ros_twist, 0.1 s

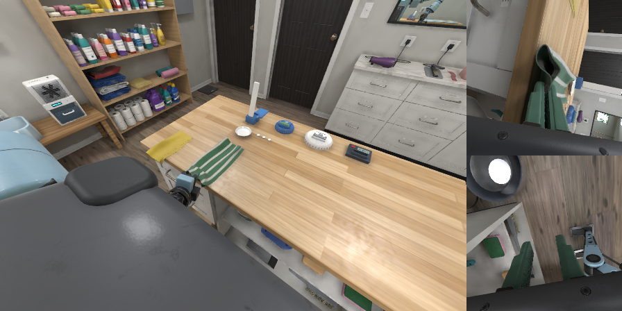R 239 -459 800, 0 -1 -100, -100 0 0, 31. L 373 372 874, 83 38 -41, 44 0 90, 3. Base. Head 35 46. Camera 150 47 1368, 57 40 -72, 57 -82 0

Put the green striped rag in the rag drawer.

right_twist: {linear: {x: -0.001, y: -0.004, z: 0.001}, angular: {x: 0.00, y: 0.00, z: 0.00}}
right_gripper: {position: 0.031}
left_twist: {linear: {x: 0.056, y: 0.005, z: 0.042}, angular: {x: 0.00, y: 0.68, z: 0.00}}
left_gripper: {position: 0.002}
cmd_vel: {linear: {x: 0.004, y: 0.000}, angular: {z: 0.00}}
head: {pan: 0.00, tilt: 0.00}
